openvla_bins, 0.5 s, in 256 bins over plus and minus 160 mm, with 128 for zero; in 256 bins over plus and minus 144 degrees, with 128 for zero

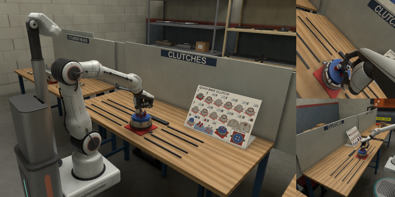R -46 97 1513, -1 92 38, 45 -34 83, 0, tips 23 54 153, 36 73 155, 9 64 90, -14 60 80, -32 59 73. Base. Camera 755, 2 -93 -36

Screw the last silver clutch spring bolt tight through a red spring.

127 128 128 128 142 133 0 127 129 128 128 127 128 128 128 127 128 129 127 128 128 128 128 128 128
